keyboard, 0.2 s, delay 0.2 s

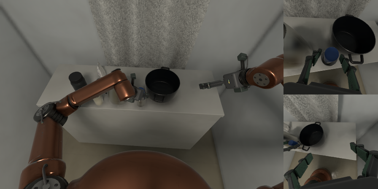R 353 555 466, -17 82 55, 95 0 30, 138. L -8 726 528, 24 80 55, 92 0 -40, 74. Camera 848, 0 81 58, 100 0 0

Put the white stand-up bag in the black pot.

L> a10 r37 s15
